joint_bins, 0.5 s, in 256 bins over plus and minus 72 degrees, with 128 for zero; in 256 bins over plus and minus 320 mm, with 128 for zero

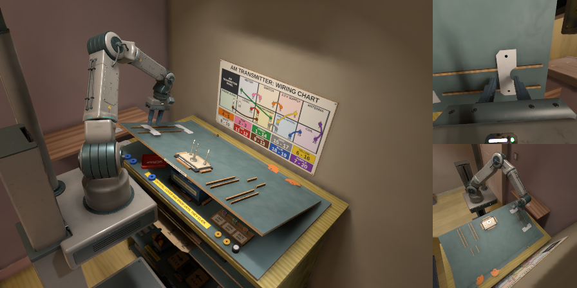R joints -60 43 -36 95 34 71 98, 435 312 1002, -33 0 -94, -94 -3 33, 37. Torso joints 594. Base. Camera -188 -739 1700, 59 59 -56, 73 -68 7

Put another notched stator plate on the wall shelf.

126 130 125 129 131 127 127 86 128 128 128 128
